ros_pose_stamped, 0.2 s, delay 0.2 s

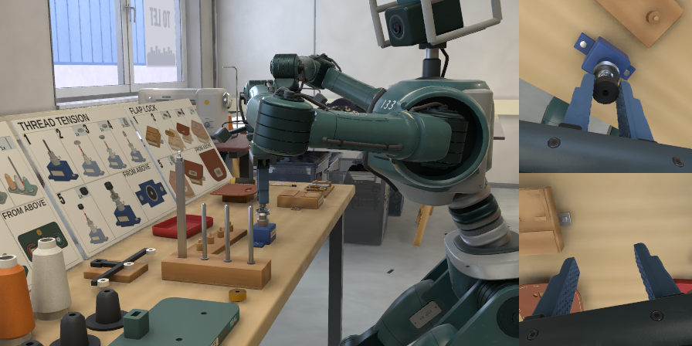R 346 -112 154, 0 0 -100, 0 100 0, 58. L 376 106 97, -1 0 -100, 21 -98 0, 24. Base. Camera 233 1295 358, 12 -98 -17, -99 -12 -1
right_pose: {position: {x: 0.3457, y: -0.1124, z: 0.1539}, orientation: {x: 0.001, y: 1.000, z: 0.000, w: 0.001}}
right_gripper: {position: 0.0582}
left_pose: {position: {x: 0.3761, y: 0.1062, z: 0.0971}, orientation: {x: -0.994, y: -0.105, z: 0.006, w: 0.001}}
left_gripper: {position: 0.0242}
base: {forward: 0.0000, left: 0.0000, turn_left: 0.000}

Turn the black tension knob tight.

right_pose: {position: {x: 0.3459, y: -0.1122, z: 0.1540}, orientation: {x: 0.000, y: 1.000, z: 0.000, w: 0.001}}
left_pose: {position: {x: 0.3771, y: 0.1063, z: 0.0981}, orientation: {x: -0.942, y: 0.335, z: 0.006, w: -0.001}}
left_gripper: {position: 0.0000}
base: {forward: -0.0001, left: 0.0001, turn_left: 0.000}
